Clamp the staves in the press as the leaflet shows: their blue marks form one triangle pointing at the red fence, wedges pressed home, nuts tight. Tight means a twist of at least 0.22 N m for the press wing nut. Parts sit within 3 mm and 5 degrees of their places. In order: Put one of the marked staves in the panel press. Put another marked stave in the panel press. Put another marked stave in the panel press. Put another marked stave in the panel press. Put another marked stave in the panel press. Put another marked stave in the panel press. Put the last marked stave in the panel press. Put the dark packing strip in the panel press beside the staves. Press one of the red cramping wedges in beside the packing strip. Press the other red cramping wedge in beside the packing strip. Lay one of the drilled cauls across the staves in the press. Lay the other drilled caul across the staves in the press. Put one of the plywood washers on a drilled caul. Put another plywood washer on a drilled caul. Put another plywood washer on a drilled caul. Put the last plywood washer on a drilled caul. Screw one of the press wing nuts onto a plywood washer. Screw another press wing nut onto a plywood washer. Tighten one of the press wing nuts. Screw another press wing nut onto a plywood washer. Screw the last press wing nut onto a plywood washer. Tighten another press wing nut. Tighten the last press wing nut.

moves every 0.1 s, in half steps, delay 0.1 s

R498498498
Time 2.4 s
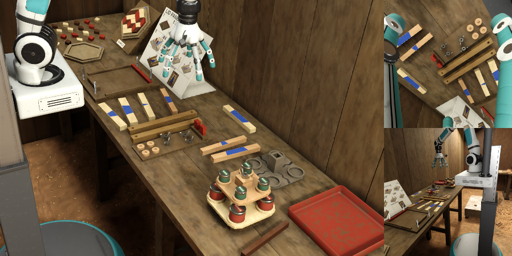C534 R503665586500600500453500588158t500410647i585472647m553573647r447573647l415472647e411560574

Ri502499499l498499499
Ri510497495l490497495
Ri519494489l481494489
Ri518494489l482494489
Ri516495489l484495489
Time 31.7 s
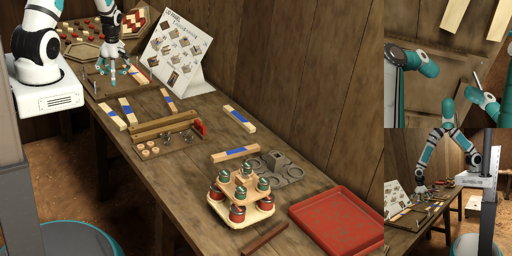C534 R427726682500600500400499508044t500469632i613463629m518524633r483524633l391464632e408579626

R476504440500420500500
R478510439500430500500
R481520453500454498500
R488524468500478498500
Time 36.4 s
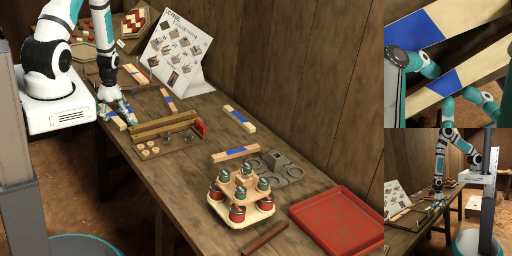C534 R430752641500600500418500443037t500472633i613463629m516521633r485521633l391464632e422591616

Rt500506500m497496500r503496500
Rm497496500r503496500
Rt500501499m499499499r501499499
Rt500503497i499501501m498497497r502497497l498499498
Rt500506495i496502504m497495495r503495495l501500501
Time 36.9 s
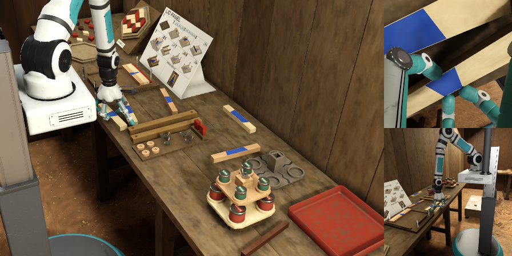C534 R430752641500600500418500443031t500475634i613463629m513519633r487519634l391464632e422591616

R500496498t500507495i493502506m497494496r503494495l504501503
R498476502r503494496l506502505
R498452509500502500500t500507496i494502505r503493496l506502505
R495434525500518500500i494502505l506502505
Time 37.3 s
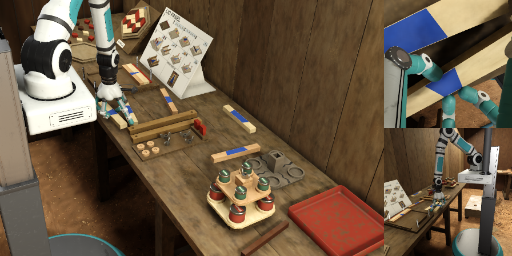C534 R430749642500600500418500443030t500475632i606465635m512518632r488518632l395466636e422589615

R492430544500540500500i494502505l504502503
R493438556500562500500
R493450558500576500500
R491462557500584500500r502493496l502500501
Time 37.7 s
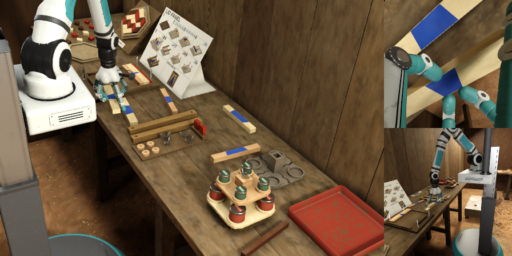C534 R428736652500600500403500474030t500475632i600467640m512518632r488518633l400468640e417581609

R493470556500588502500
R493474556500590502500m498493496l503501502
R492478554500590500500
R492482553502590500500
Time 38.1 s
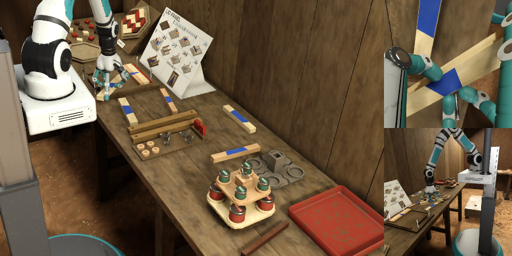C534 R427730664500600500408500538030t500475632i600468640m512518632r488518633l402468641e415581609

R492482553502592500500
R492482553502592500500
R492484553500592500500
R492486553500592502500
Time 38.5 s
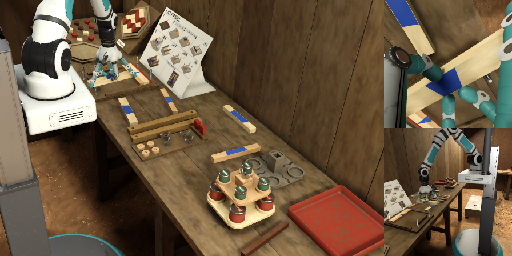C534 R425726678500600500460500592030t500475632i600468640m512518632r488518633l403469642e413585613

R492488554502590502500
R493488556502590500500
R491488559500590500500r501492496
R491488559500588500500
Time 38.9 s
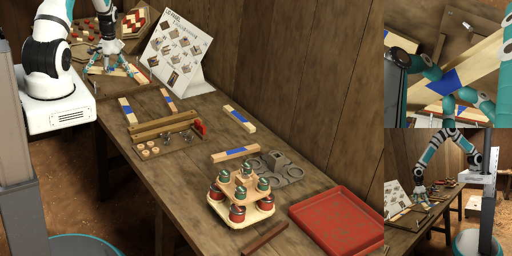C534 R423724689500600500518500598030t500475632i600468640m512518632r488518633l403469642e412588617

R492488561502586500500
R490486565502582500500
R490488565502572502500
R492490553502554502500
